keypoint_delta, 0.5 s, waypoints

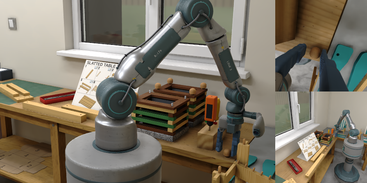R 388 624 1332, -1 100 0, 84 0 -54, 45. Base. Camera 647, 0 27 96, 100 0 0

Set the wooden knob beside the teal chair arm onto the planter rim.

R497507501501501500500501499 B500500500
